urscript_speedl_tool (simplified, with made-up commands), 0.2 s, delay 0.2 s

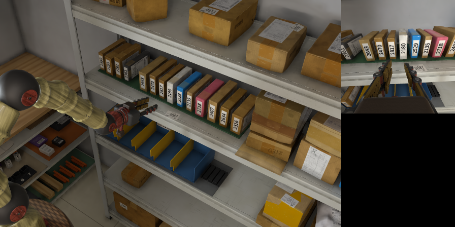R -86 1041 1216, 54 34 77, 81 0 -58, 36. Base. Camera 1483, 0 67 75, 100 0 0

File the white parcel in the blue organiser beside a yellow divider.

speedl(in_tool([0.045, 0.015, 0.141, 0.00, 0.00, 0.00]), a=5)
rq_move(185)
set_base([0.000, 0.000, 0.00])
